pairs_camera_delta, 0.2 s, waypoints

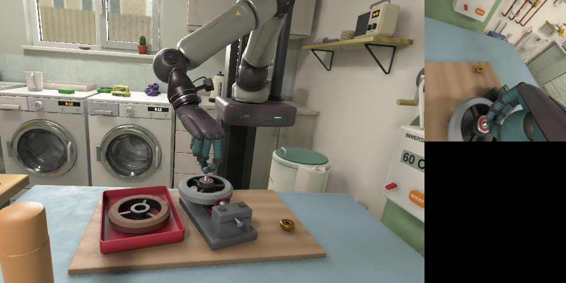R -13 55 589, -7 96 27, 75 23 -62, 0, tips 15 43 122, 23 55 125, 6 54 124, -10 42 57, -22 41 52. Camera 330, 7 -96 -28

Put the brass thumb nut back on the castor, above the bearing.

position x=+1 y=-7 z=-2 rotation rx=+0.1 ry=+0.0 rz=+0.2 grip=+7 thumb thumb_x=+0 thumb_y=-7 thumb_z=+2 index index_x=+1 index_y=+3 index_z=+1 middle middle_x=+0 middle_y=+4 middle_z=+1 ring ring_x=+0 ring_y=-2 ring_z=+6 little little_x=+1 little_y=-2 little_z=+5
